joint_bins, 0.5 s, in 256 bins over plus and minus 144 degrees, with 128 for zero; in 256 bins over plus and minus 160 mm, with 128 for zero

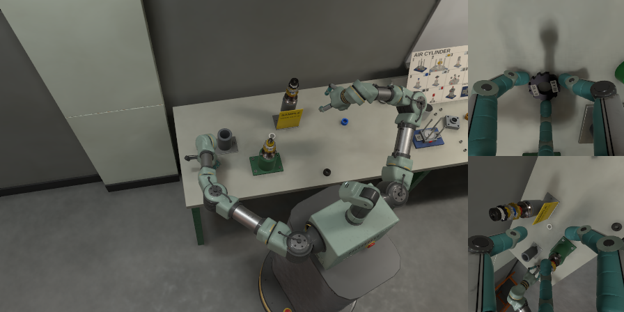R joints 118 45 -76 111 -132 130 37, 488 -219 1209, 48 0 -87, -84 29 -46, 59, tips 0 -38 146, 33 19 146, -32 19 146. L joints 85 31 -97 57 -117 94 5, 630 289 835, 0 0 -100, 99 13 0, 47, tips 0 28 147, 30 -17 147, -27 -16 146. Torso joints 333. Base. Camera -209 660 2692, 40 -24 -88, -49 -87 2

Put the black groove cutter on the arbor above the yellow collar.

128 128 128 128 128 128 128 106 128 128 128 128 128 128 128 128 128 128 128 128 128 128 128 128 44 128 111 120 107 140 117 149 140 117 128 128 128 128
